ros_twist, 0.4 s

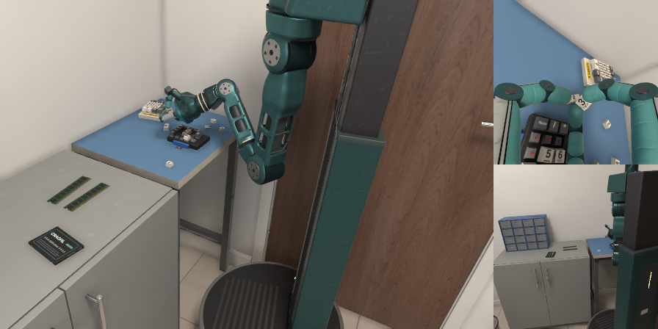R 462 -198 94, 79 -43 -44, -38 -90 19, 17, tips 0 -15 135, 15 9 136, -15 9 137. Base. Camera 43 939 632, 10 -85 -52, -98 -17 9

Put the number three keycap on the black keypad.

twist: {linear: {x: -0.060, y: -0.007, z: -0.006}, angular: {x: 1.11, y: -0.16, z: -0.59}}
gripper: {position: 0.002}
thumb: {thumb_x: 0.000, thumb_y: 0.000, thumb_z: 0.000}
index: {index_x: 0.000, index_y: 0.000, index_z: 0.000}
middle: {middle_x: 0.000, middle_y: 0.000, middle_z: 0.000}
cmd_vel: {linear: {x: 0.000, y: 0.000}, angular: {z: 0.000}}
